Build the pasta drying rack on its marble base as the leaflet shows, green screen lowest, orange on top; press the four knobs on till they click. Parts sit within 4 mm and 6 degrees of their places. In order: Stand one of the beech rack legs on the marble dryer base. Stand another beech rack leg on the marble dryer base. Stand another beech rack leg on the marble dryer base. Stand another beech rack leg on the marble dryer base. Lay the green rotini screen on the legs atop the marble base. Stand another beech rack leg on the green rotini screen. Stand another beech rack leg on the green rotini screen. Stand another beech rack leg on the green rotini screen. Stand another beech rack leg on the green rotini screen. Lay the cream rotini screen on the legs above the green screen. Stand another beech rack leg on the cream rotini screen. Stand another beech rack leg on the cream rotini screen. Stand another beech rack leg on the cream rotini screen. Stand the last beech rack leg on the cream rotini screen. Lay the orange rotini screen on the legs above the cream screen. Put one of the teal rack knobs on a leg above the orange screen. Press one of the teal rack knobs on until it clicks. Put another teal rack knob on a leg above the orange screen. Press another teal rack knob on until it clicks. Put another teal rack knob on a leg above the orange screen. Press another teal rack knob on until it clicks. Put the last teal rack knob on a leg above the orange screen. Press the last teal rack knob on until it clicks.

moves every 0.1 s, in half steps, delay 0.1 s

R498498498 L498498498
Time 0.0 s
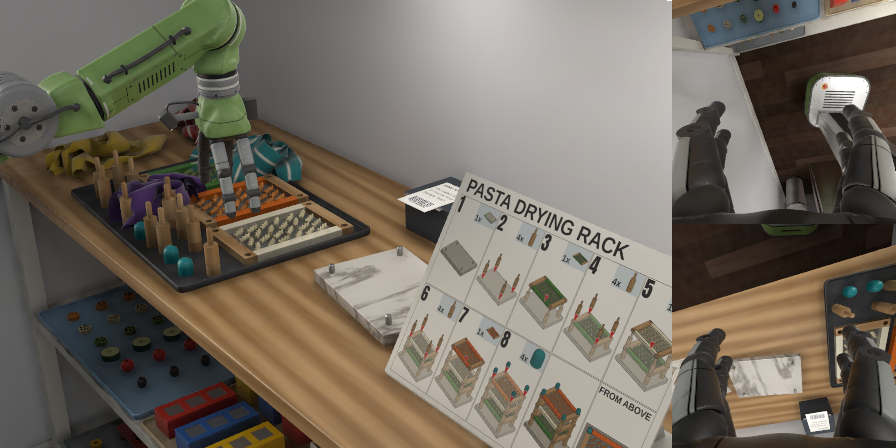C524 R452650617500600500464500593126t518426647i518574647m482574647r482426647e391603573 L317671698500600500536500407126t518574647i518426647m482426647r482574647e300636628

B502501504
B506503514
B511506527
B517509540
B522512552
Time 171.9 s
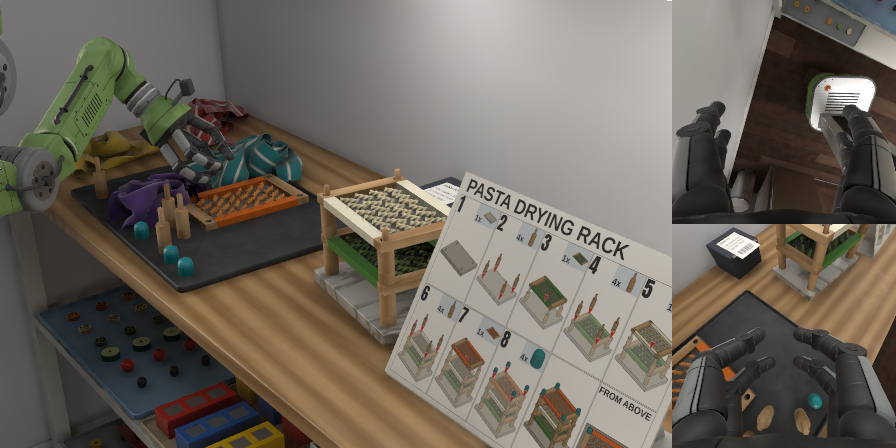C524 R435663674572567481474500403037t518471646i518524646m482524646r482476646e372643614 L263685722500600500582500442126t518574647i518426647m482426647r482574647e287650655

R410516500495484486500
R420524497497486488500
R436532496497490490500
R460534499498494494500
R484530499
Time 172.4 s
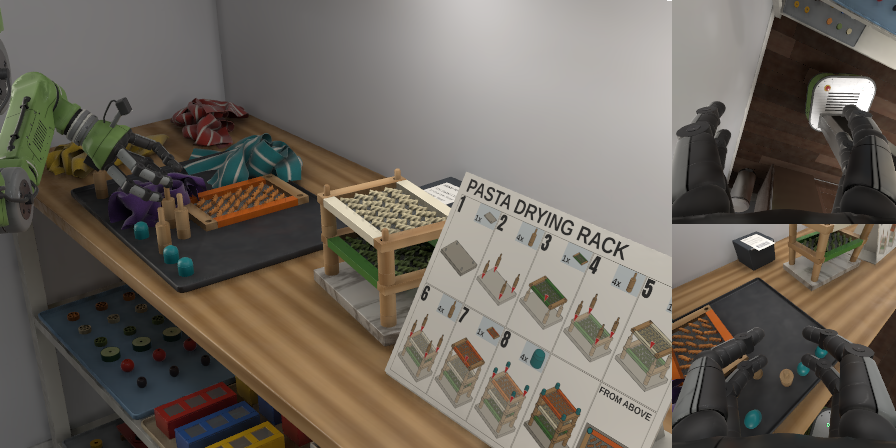C524 R416669674581557489487500401042t518471647i518529647m482529647r482471647e368647605 L263685722500600500582500442126t518574647i518426647m482426647r482574647e287650655

R496518498
hold
R500502498
hold
hold
hold
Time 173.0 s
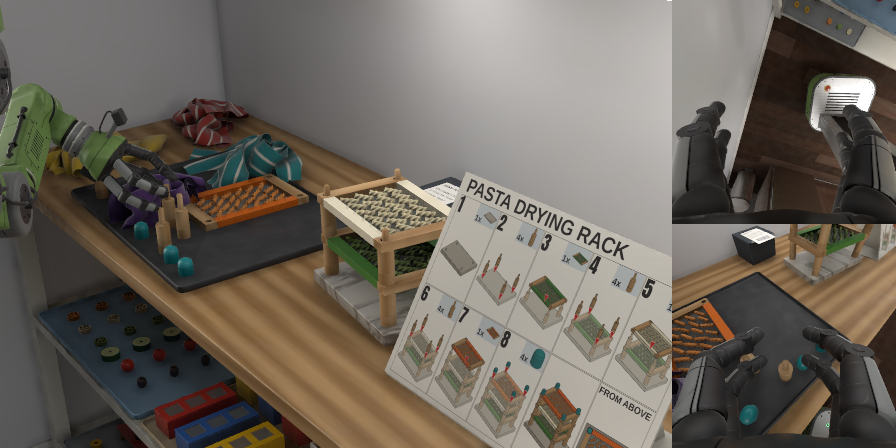C524 R415672674581558489486500401042t518471647i518529647m482529647r482471647e368647605 L263685722500600500582500442126t518574647i518426647m482426647r482574647e287650655

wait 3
R502500496
hold
R502500498
hold
hold
R500522498t500502500i500497500m500497500r500502500
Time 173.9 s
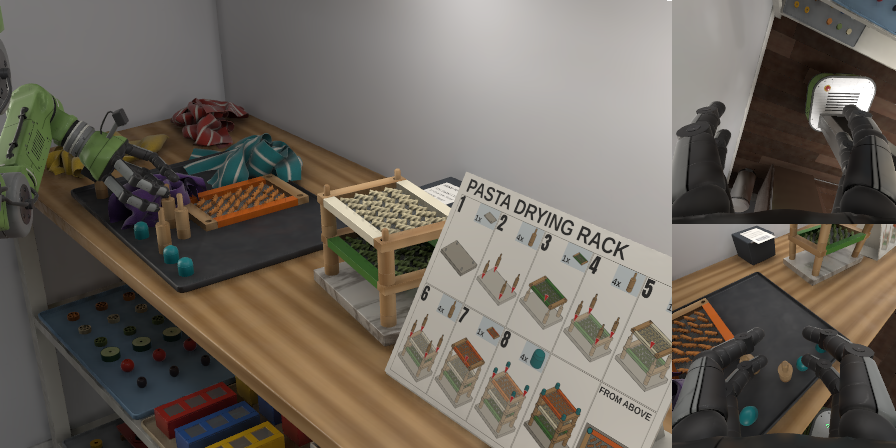C524 R416672674581558489486500401042t518471647i518529647m482529647r482471647e368648605 L263685722500600500582500442126t518574647i518426647m482426647r482574647e287650655

R500542498t500505500i500495500m500494500r500505500
R500550498i500495500r500505500
R500550498t500505500i500495500m500494500r500505500
R500538498t500505500i500495500m500494500r500505500
R500520498t500505500i500495500m500494500r500505500e500522498 Le500498500
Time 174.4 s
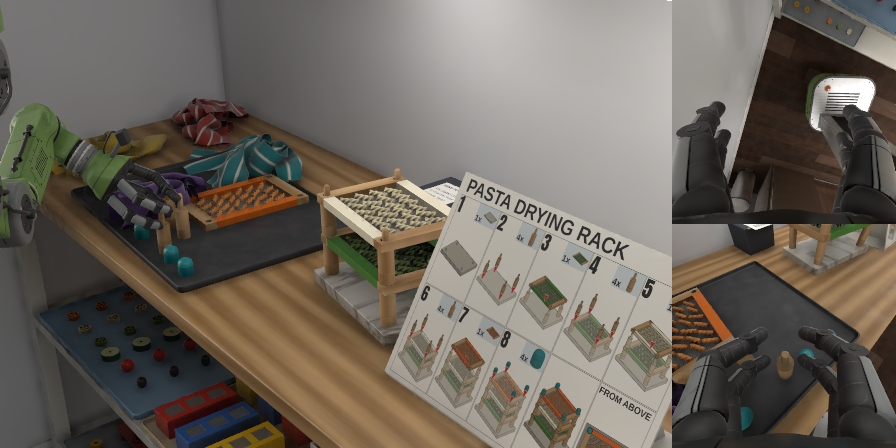C524 R416684674581557488486500401030t518477647i518523647m482522647r482477647e368652604 L263685722500600500582500442126t518574647i518426647m482426647r482574647e287650655

R500508498t500505500i500495500m500494500r500505500
Rt500505500i500495500m500494500r500505500
Rt500505500i500495500m500499500r500501500
Rt500505500i500495500
Rt500505500i500495500
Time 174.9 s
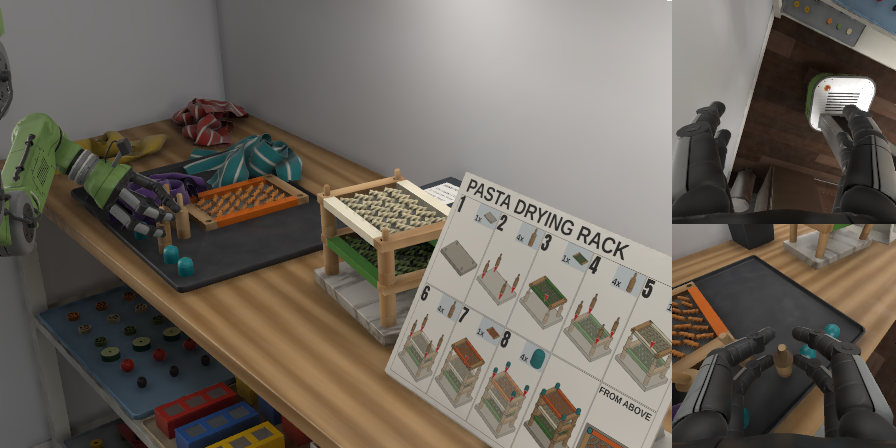C524 R416685674581558489486500401014t518485646i518515647m482518648r482480647e368655604 L263685722500600500582500442126t518574647i518426647m482426647r482574647e287650655

Rt500505500i500495500m500499499
Rt500505500i500494500
Rt500505500i500494499
Rt500505500i500494500
Rt500501500i500497499m500496499r500505499
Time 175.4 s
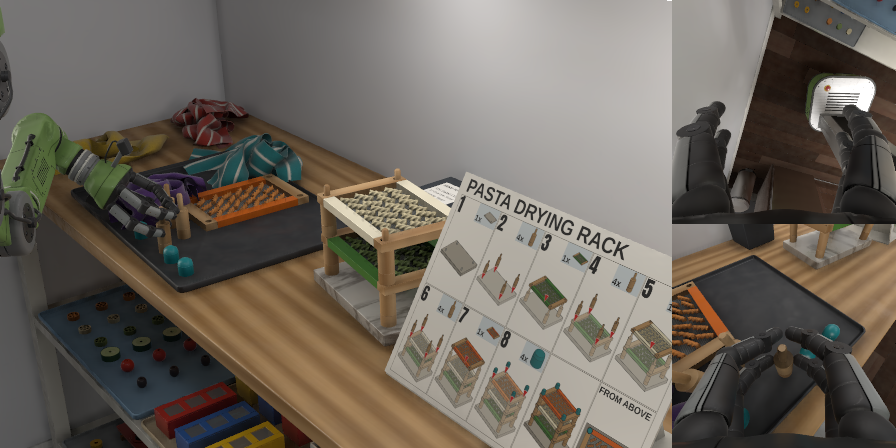C524 R416685674581558489486500401000t518493647i518508647m482518647r482480647e368655604 L263685722500600500582500442126t518574647i518426647m482426647r482574647e287650655

Rt500504498i500493497m500490497r500510497
R500498498t500501498i500496497m500494498r500507498
R500482498i500497498m500494498
R500460498
R502436498t500502499
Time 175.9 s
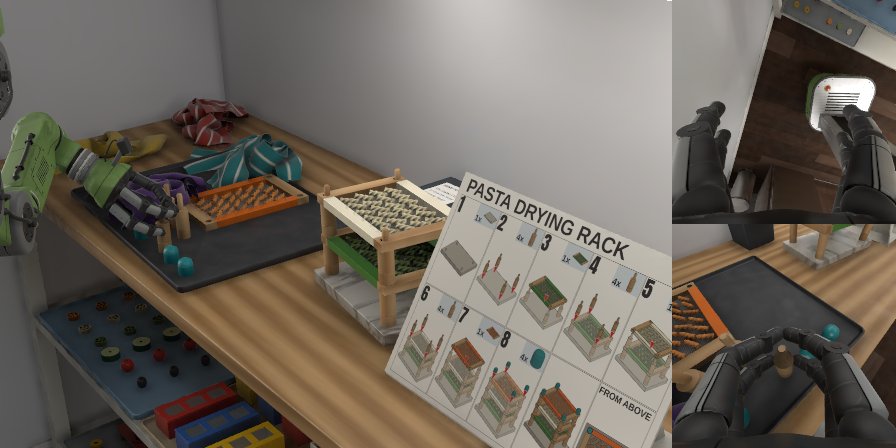C524 R416683674581558489487500401000t518493646i518506646m482517647r482481647e368653604 L263685722500600500582500442126t518574647i518426647m482426647r482574647e287650655

R504422498
R515418489500502498500
R531420480500506498500
R552432469500508500500
R572446461500510500500
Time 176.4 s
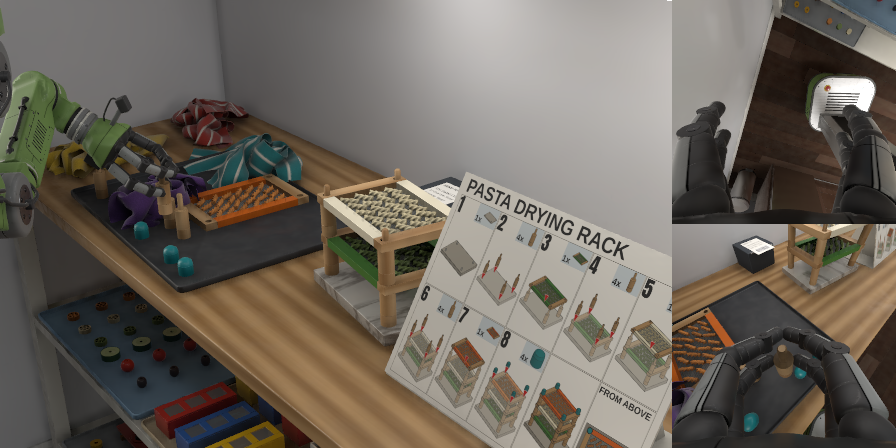C524 R423661670581558487484500401000t518493646i518506646m482517647r482481647e369646605 L263685722500600500582500442126t518574647i518426647m482426647r482574647e287650655

R581454455500512498500
R583458453500512498500
R583460453500512500500
R583460453500512498500
R585460452500512498500
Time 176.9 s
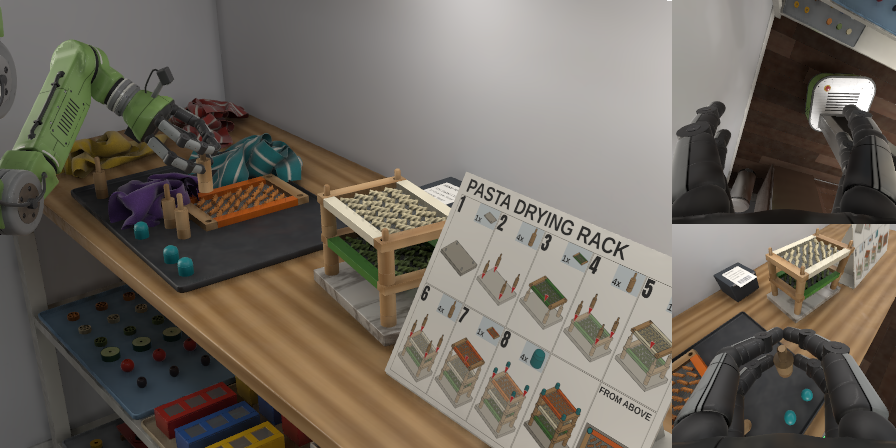C524 R445649658579558478473500404000t518493646i518506646m482517647r482481647e372646606 L263685722500600500582500442126t518574647i518426647m482426647r482574647e287650655

R585462452500512498500
R585466452500510498500
R587470452500510500500
R587474452500512500500
R589476452500512498500
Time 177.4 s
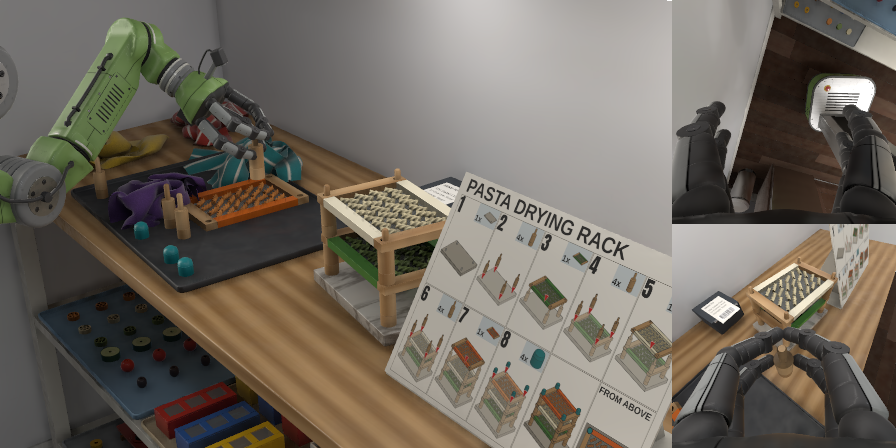C524 R469640645575558469462500407000t518493646i518506646m482517647r482481647e381643612 L263685722500600500582500442126t518574647i518426647m482426647r482574647e287650655

R589480450500512498500
R589484450500512498500
R591488450500510498500
R591492450502510498500
R589496450502512498500
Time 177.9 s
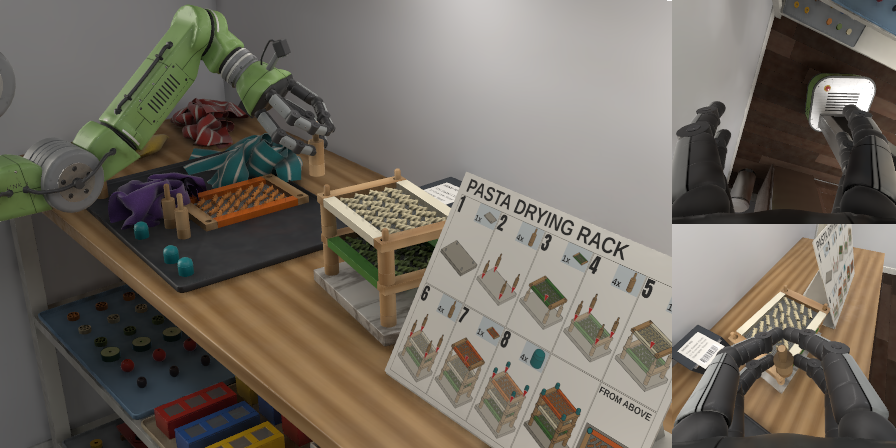C524 R494637631571558460452499412000t518493646i518506646m482517647r482481647e396640617 L263685722500600500582500442126t518574647i518426647m482426647r482574647e287650655

R589500450500512498500
R591504450500510498500
R591506450502510498500
R591508450502512498500
R589508452500512498500
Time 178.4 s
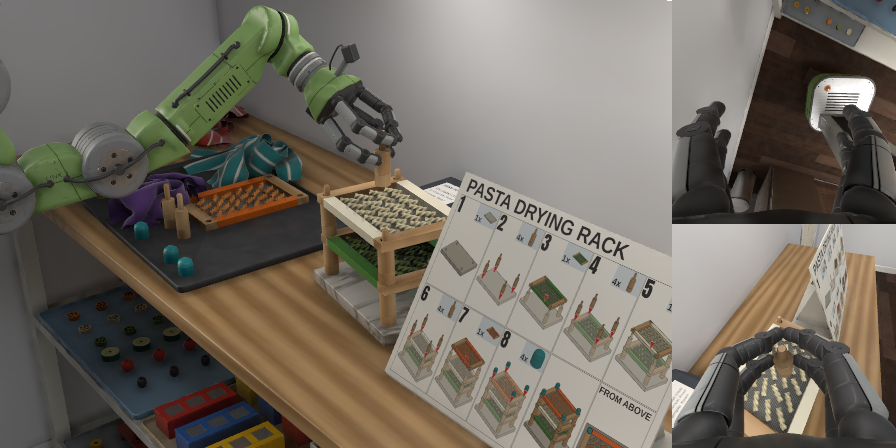C524 R517637619566558453442500418000t518493646i518506646m482517647r482481647e415634618 L263685722500600500582500442126t518574647i518426647m482426647r482574647e287650655

R585508454500510498500
R579506457502508498500
R564504466502506498500
R542502475500504498500
R521500487500502498500
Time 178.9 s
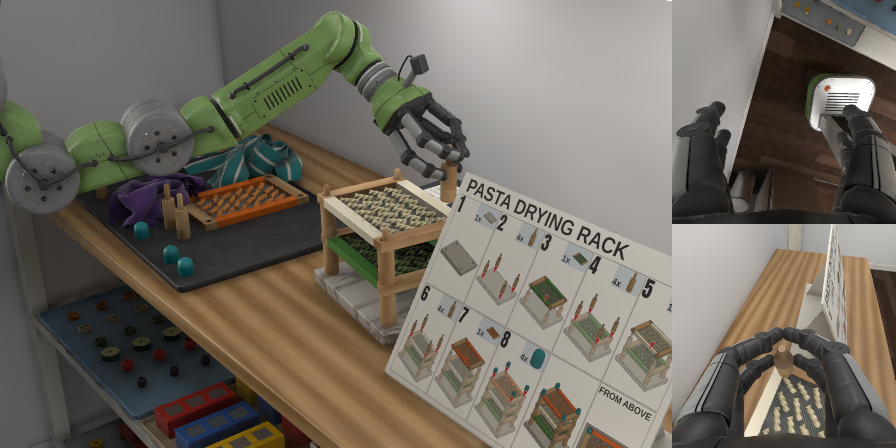C524 R538640607561558446434499425000t518493646i518506646m482517647r482481647e430626617 L263685722500600500582500442126t518574647i518426647m482426647r482574647e287650655

R506500498
hold
hold
hold
hold
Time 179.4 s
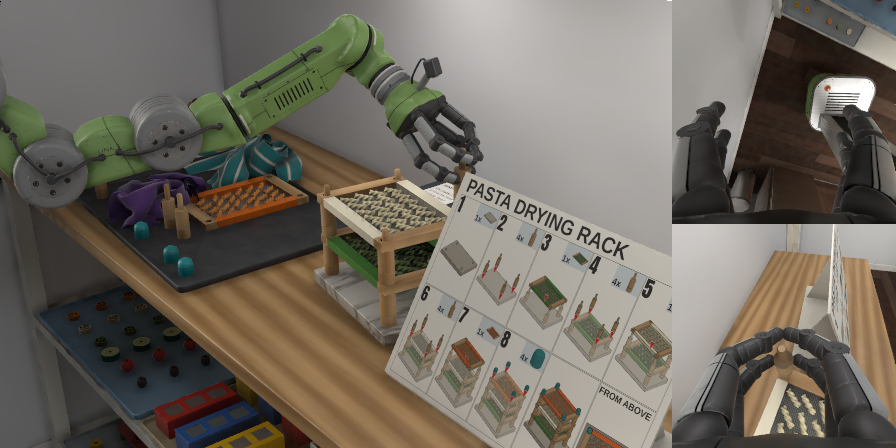C524 R540640606562557446434500425000t518493646i518506646m482517647r482481647e431626617 L263685722500600500582500442126t518574647i518426647m482426647r482574647e287650655

hold
hold
hold
R496496500
R494496500
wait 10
R496500496504500498500
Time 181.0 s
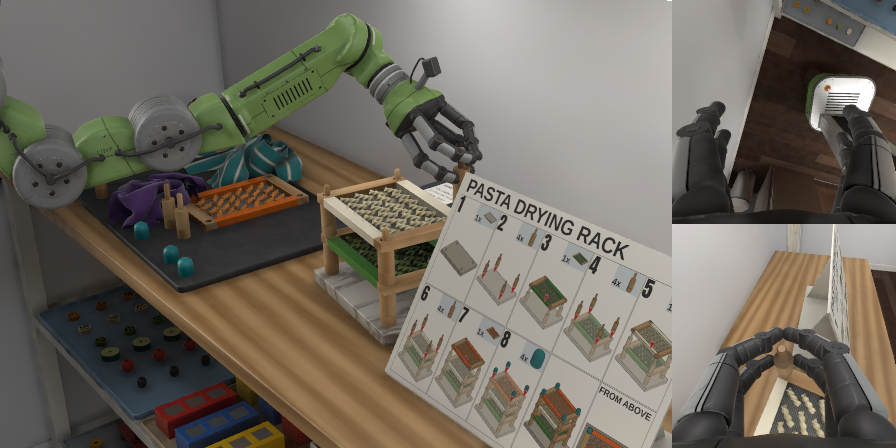C524 R539640607562557446434500425000t518493646i518506646m482517647r482481647e430626617 L263685722500600500582500442126t518574647i518426647m482426647r482574647e287650655

R495504492506500496500
R496508494504500498500
R496510498
R498514498
R498518498
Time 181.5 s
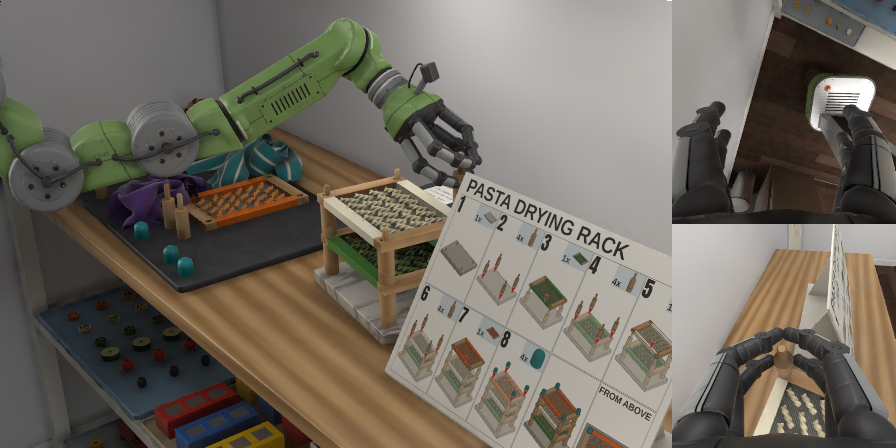C524 R539642606563558448434503425000t518493646i518506646m482517647r482481647e429629616 L263685722500600500582500442126t518574647i518426647m482426647r482574647e287650655

R496518498
R496516500
R498508500
R498502498
hold
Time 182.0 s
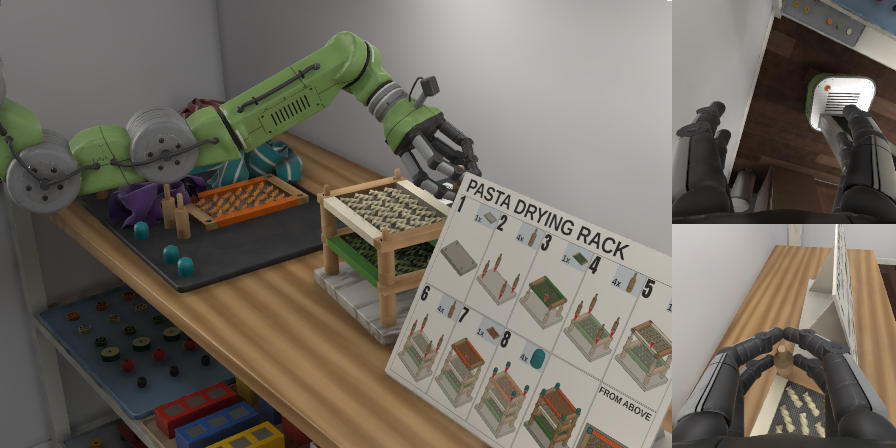C524 R539646606563558448434503425000t518493646i518506646m482517647r482481647e429630616 L263685722500600500582500442126t518574647i518426647m482426647r482574647e287650655

hold
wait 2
Rt500500499i500499499m500496498r500505498
R496498500500498500500t500492500i500508500m500502499r500499499
R496498500500496500500t500483501i500518501m500509500r500493500
R498494498t500480501i500522501m500511500r500490500
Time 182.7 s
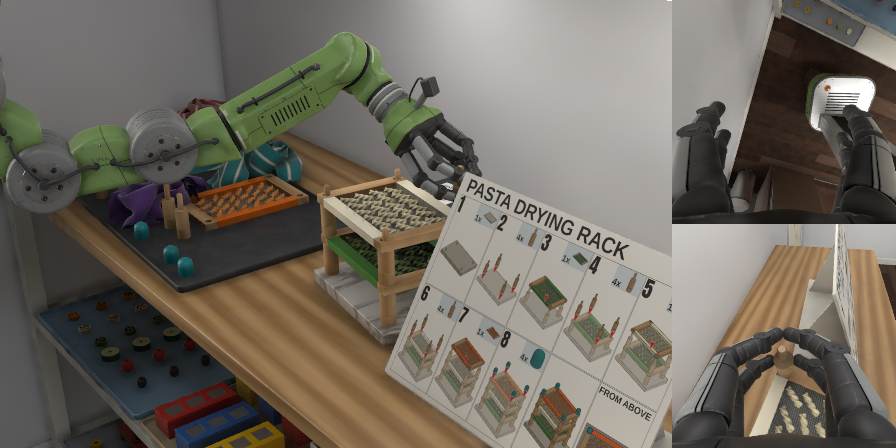C524 R539647606563558449435503424005t518488646i518510645m482519646r482480646e428631615 L263685722500600500582500442126t518574647i518426647m482426647r482574647e287650655

R498476498
R498452500t500494500
R494426502i500503500
R486414507
R460444527500496500500
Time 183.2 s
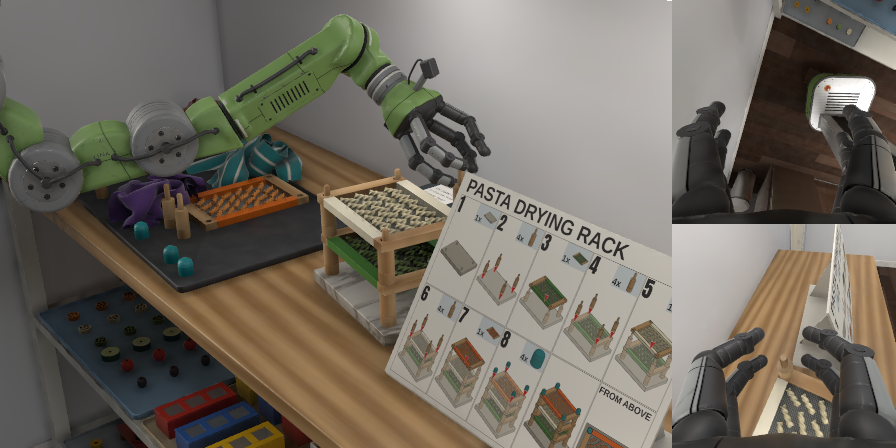C524 R538633607564558449436503423042t518471647i518529646m482529646r482471647e430624616 L263685722500600500582500442126t518574647i518426647m482426647r482574647e287650655

R433484548500494500500
R418512559500494502500
R416520562500494502500
R416526562500494502500
R418526561500494504500
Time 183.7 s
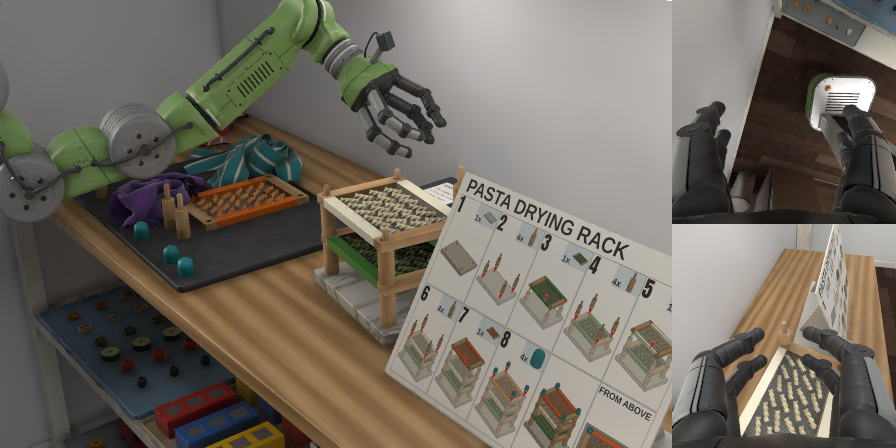C524 R520633620567558453441503419042t518471647i518529646m482529646r482471647e415632620 L263685722500600500582500442126t518574647i518426647m482426647r482574647e287650655

R418526561500494504500
R418526561500494502500
R416526560500494502500
R416526560500494504500
R418526561500494504500
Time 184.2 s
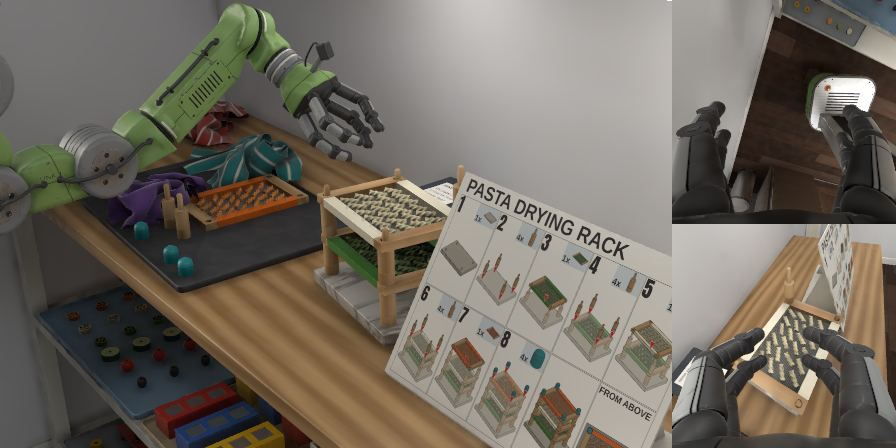C524 R495641639569560459447502415042t518471647i518529646m482529646r482471647e399639622 L263685722500600500582500442126t518574647i518426647m482426647r482574647e287650655

R418526561500492502500
R418526561500492502500e458518505
R418526559500492504500e462516504
R418526559500492504500e464510504
R418526561500494502500e466506506
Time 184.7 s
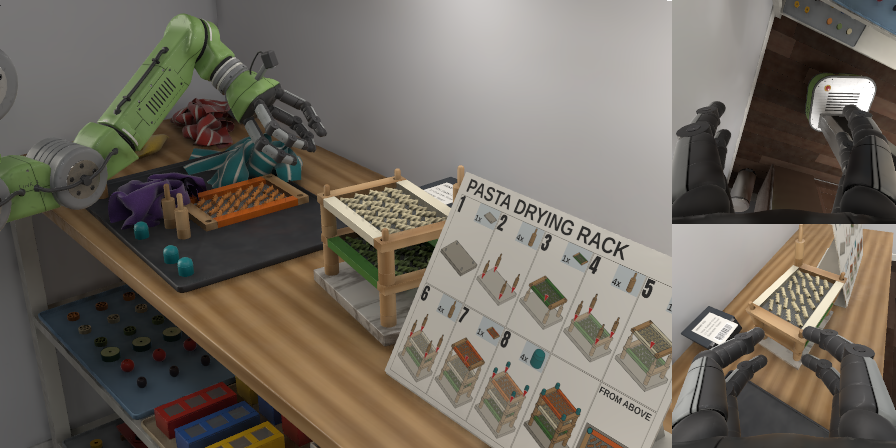C524 R475647654571561464454502411042t518471647i518529646m482529646r482471647e387643622 L263685722500600500582500442126t518574647i518426647m482426647r482574647e287650655

R418526561500494502500
R418528561500492504500
R418528559500492504500
R418526559500492502500
R418526561500492502500
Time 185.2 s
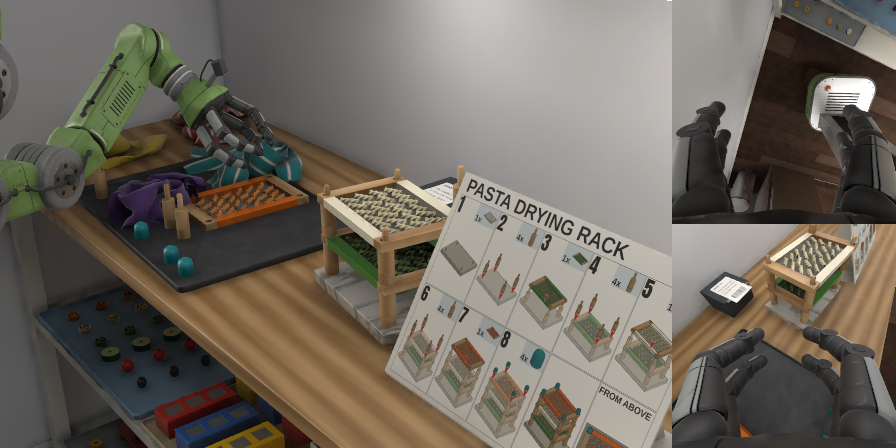C524 R451654673573562470461501408042t518471647i518529646m482529646r482471647e379644625 L263685722500600500582500442126t518574647i518426647m482426647r482574647e287650655

R418526561500492504500
R420526559500492504500
R420526559500490502500
R418526559500490502500
R420526557500492504500
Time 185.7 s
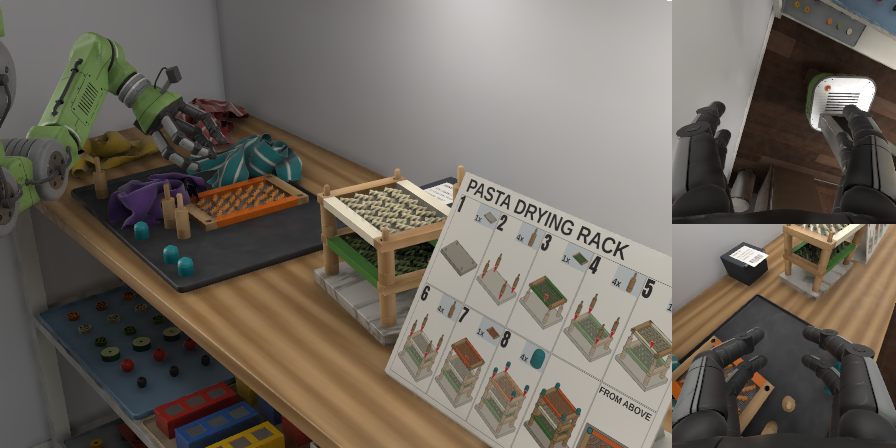C524 R431661689574563475468500405042t518471647i518529646m482529646r482471647e373643632 L263685722500600500582500442126t518574647i518426647m482426647r482574647e287650655

R427530553502492504500
R437536546502492502500
R460540529
R481536513
R494520502
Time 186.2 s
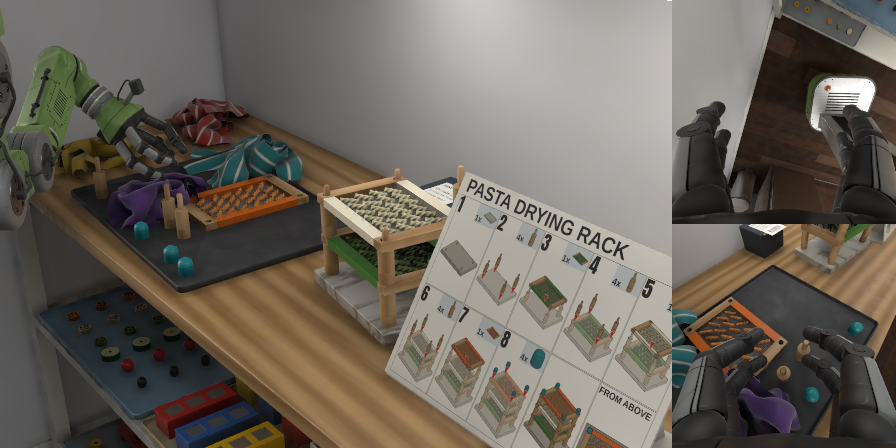C524 R415670701574564479473500404042t518471647i518529646m482529646r482471647e368644638 L263686722500600500582500442126t518574647i518426647m482426647r482574647e287650655

R500506498
hold
R500500496
hold
hold
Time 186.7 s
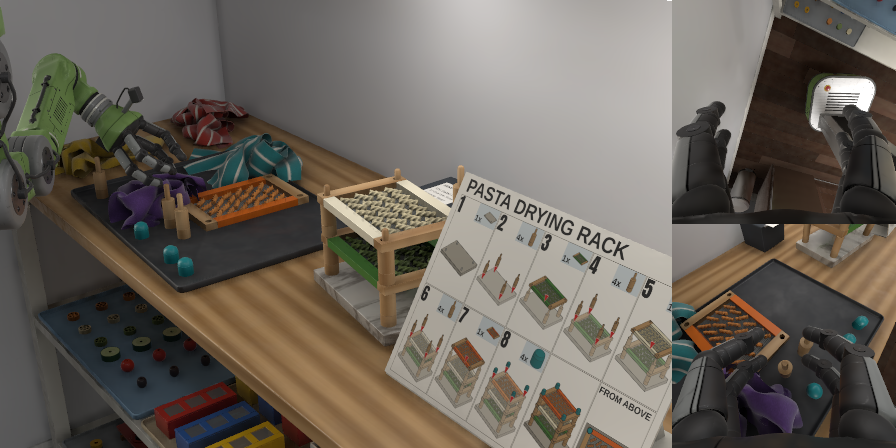C524 R414672701574564480473500404042t518471647i518529646m482529646r482471647e368645638 L263686722500600500582500442126t518574647i518426647m482426647r482574647e287650655

hold
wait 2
R504500496
hold
R502500496
hold
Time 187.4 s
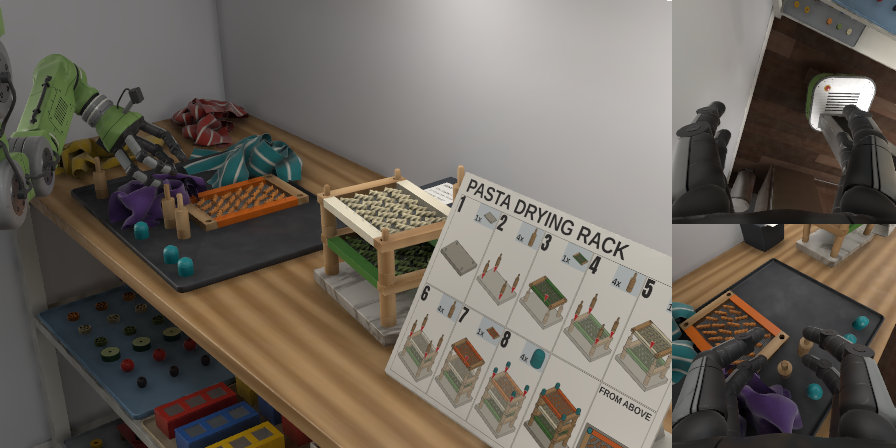C524 R415672701574564480473500404042t518471647i518529646m482529646r482471647e368645638 L263686722500600500582500442126t518574647i518426647m482426647r482574647e287650655

hold
R500520498t500502500i500499500m500499500r500502500
R500542500t500505500i500495500m500496500r500505500
R500550500t500505500r500505500
R498548498t500505500i500495500m500496500r500505500
R498536498t500505500i500495500m500496500r500505500
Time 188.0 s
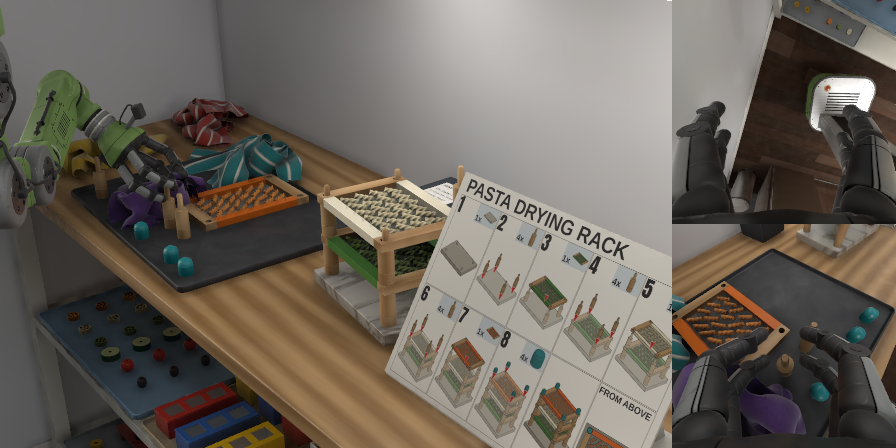C524 R414684701574564479473500404030t518477647i518524646m482525646r482477647e368650637 L263686722500600500582500442126t518574647i518426647m482426647r482574647e287650655

R500520498t500505500i500495500m500496500r500505500
Rt500505500i500495500m500496500r500505500
R500502496t500505500i500495500m500496500r500505500
Rt500505500i500495500m500496500r500505500
Rt500505500i500495500m500496500r500505500
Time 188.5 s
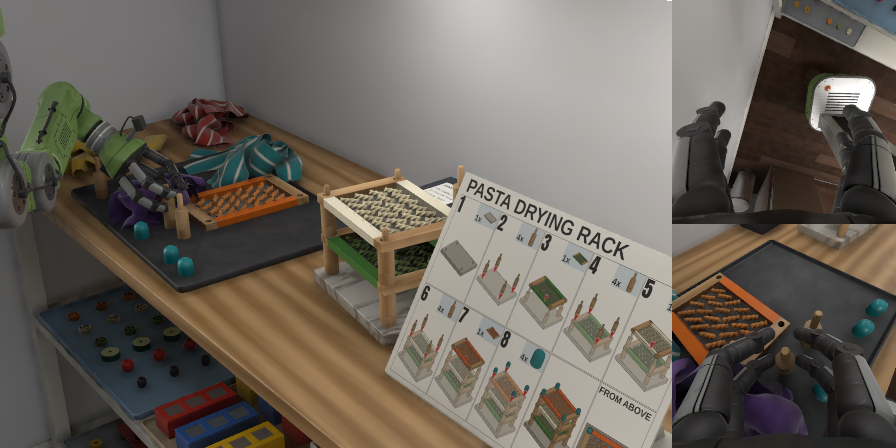C524 R414685701574564480473500404016t518485647i518517646m482520646r482482647e368652637 L263686722500600500582500442126t518574647i518426647m482426647r482574647e287650655

Rt500505500i500495500m500501500r500500499
Rt500505500i500495500m500501500r500500499
Rt500505500i500495500
Rt500505500i500495500
Rt500505500i500495500
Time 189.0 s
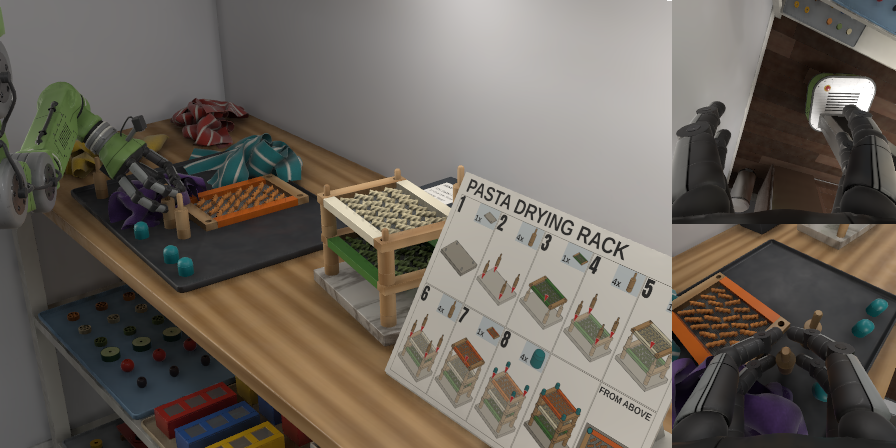C524 R414686701574564480473500404001t518493647i518510647m482521647r482482646e368652637 L263686722500600500582500442126t518574647i518426647m482426647r482574647e287650655

Ri500495500
Rt500501499i500498499m500497499r500502499
R502496498t500503498i500495497m500494498r500505498
R502478498t500503498
R502456496i500495498m500494499r500505499
R513436491t500503499e506466498 Le500502500
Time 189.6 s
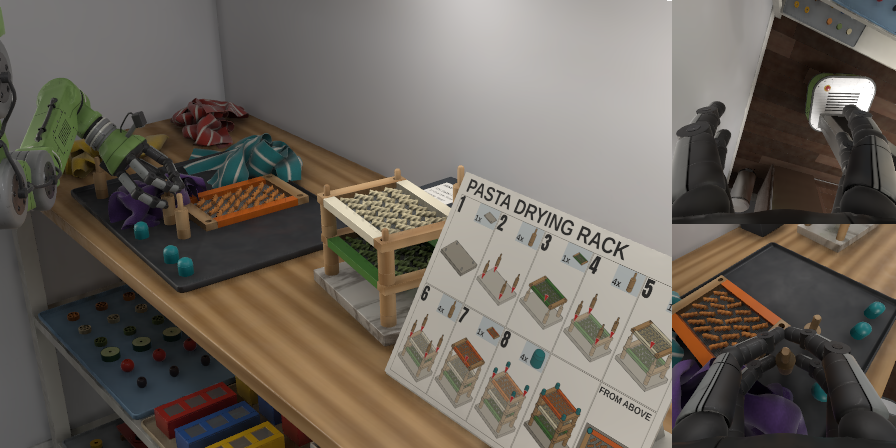C524 R415681701574564480473500404000t518495646i518507646m482519646r482483646e368650637 L263686722500600500582500442126t518574647i518426647m482426647r482574647e287650655

R531424482
R554432470
R574450461
R587460456
R591464454
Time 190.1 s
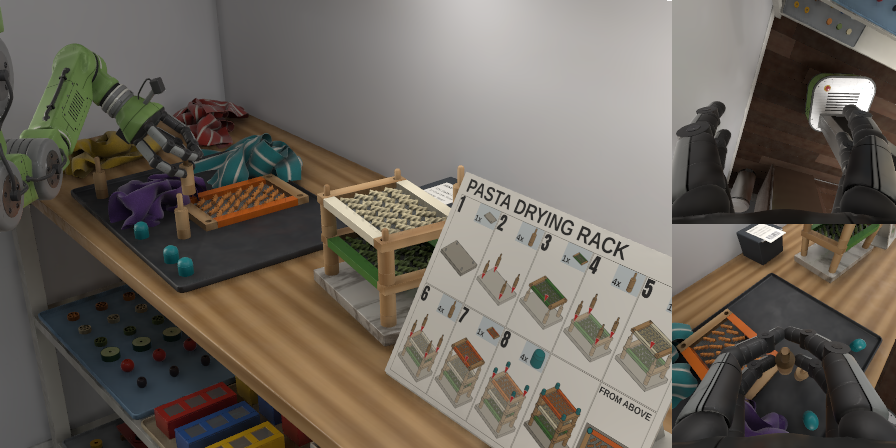C524 R433664692574565480473500404000t518495646i518507646m482519647r482483646e374645632 L263685722500600500582500442126t518574647i518426647m482426647r482574647e287650655

R591466454
R589466452500502500500
R589466452i500496498
R589468454
R589466454
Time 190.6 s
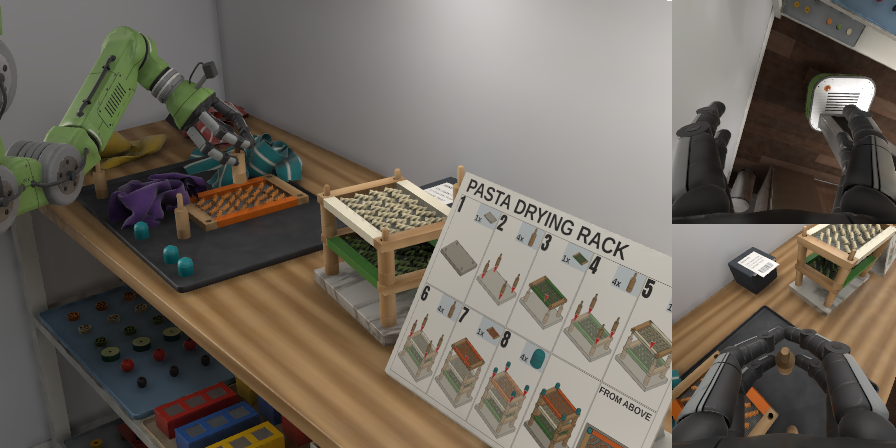C524 R458655680573565479472500404000t518495646i518507646m482519647r482483646e382644629 L263685722500600500582500442126t518574647i518426647m482426647r482574647e287650655

R589466454
R589466454500500498500
R589468454
R589466454
R589466454500500498500
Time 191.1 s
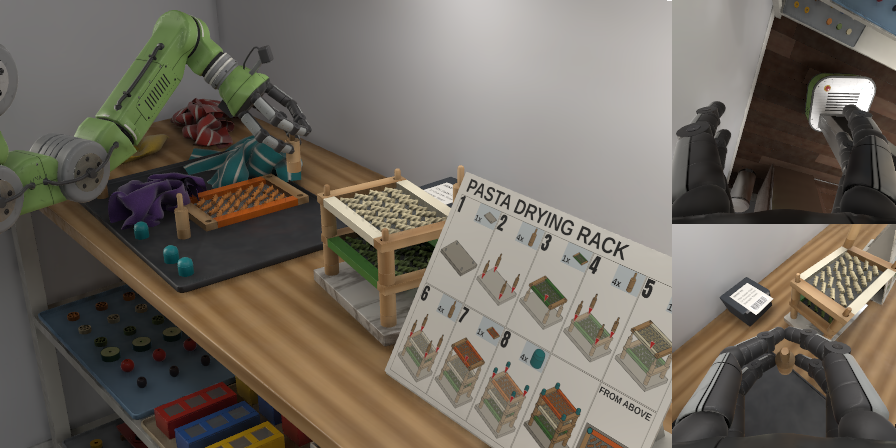C524 R481647669573565479472500404000t518495646i518508646m482519647r482483646e393642628 L263685722500600500582500442126t518574647i518426647m482426647r482574647e287650655

R589466454
R589466454t500502498
R589466454
R589466456t500502499
R585474456500502500500
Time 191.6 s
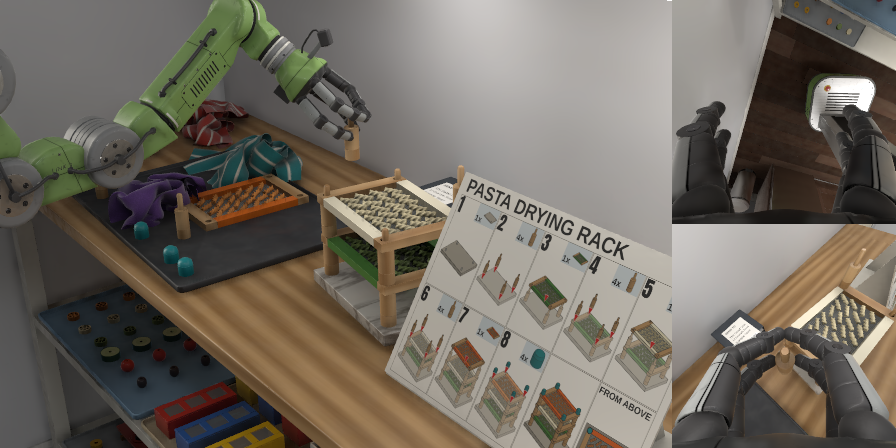C524 R506638657573564478472500404000t518494646i518507646m482519647r482483646e407635628 L263685722500600500582500442126t518574647i518426647m482426647r482574647e287650655

R578484461
R554502472i500497499
R527518486502498498500
R508518495
R500508498
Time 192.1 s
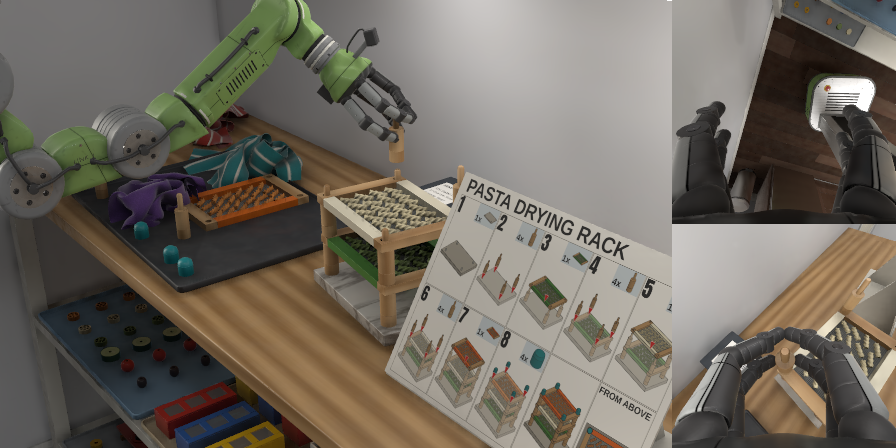C524 R519640651573565478471500404000t518494646i518507646m482519647r482483646e415633627 L263685722500600500582500442126t518574647i518426647m482426647r482574647e287650655

hold
hold
hold
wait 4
R494496500
hold
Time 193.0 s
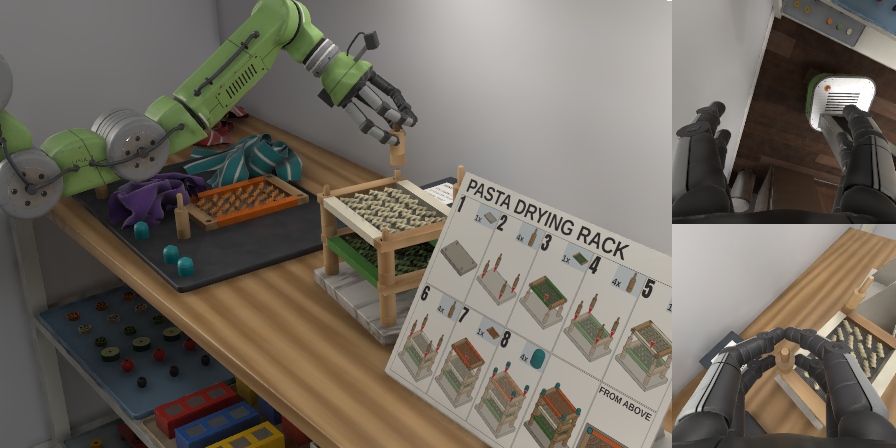C524 R519640651573564478471500404000t518494646i518507646m482519647r482483646e415633627 L263685722500600500582500442126t518574647i518426647m482426647r482574647e287650655

hold
hold
R498502498
R496504498
R496506498
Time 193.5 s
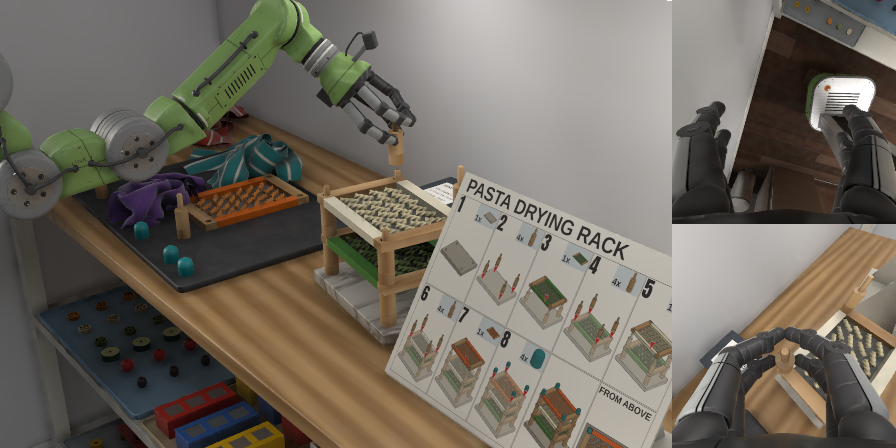C524 R518641651573564478471500404000t518494646i518507646m482519647r482483646e414634627 L263685722500600500582500442126t518574647i518426647m482426647r482574647e287650655

R498508498
R498514498
R498518498
R498520498
R498518498
